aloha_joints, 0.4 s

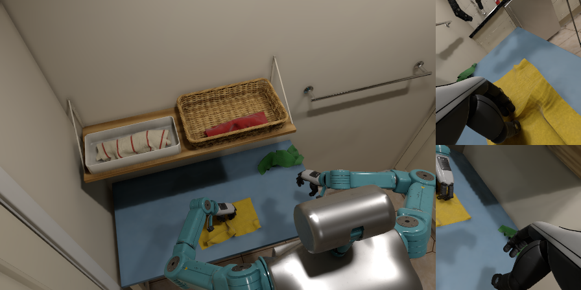R joints 61 53 -73 132 36 -74 59, 417 -154 183, 0 0 -100, 95 33 1, 44, tips 15 17 124, 21 76 125, 4 77 125. L joints 38 38 -50 81 81 -58 -60, 457 181 14, 1 -1 -100, -20 98 -1, 18, tips 15 -32 123, 21 -64 124, 4 -66 124. Torso joints 352. Base. Camera -164 346 1386, 60 -14 -79, -27 -96 -3
[0.664, 0.655, -0.874, 1.408, 1.409, -1.018, -1.044, 0.19, 0.015, -0.032, 0.123, 0.021, -0.064, 0.124, 0.004, -0.066, 0.124, 1.066, 0.925, -1.278, 2.307, 0.632, -1.299, 1.034, 0.46, 0.015, 0.017, 0.124, 0.021, 0.076, 0.125, 0.004, 0.077, 0.125, 0.352, 0.000, 0.000, 0.000]

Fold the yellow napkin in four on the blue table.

[0.663, 0.652, -0.878, 1.395, 1.407, -1.019, -1.050, 0.46, 0.015, -0.017, 0.124, 0.021, -0.076, 0.125, 0.003, -0.075, 0.126, 1.068, 0.924, -1.277, 2.305, 0.634, -1.300, 1.033, 0.46, 0.015, 0.017, 0.124, 0.021, 0.077, 0.125, 0.004, 0.077, 0.125, 0.352, 0.000, 0.000, 0.000]
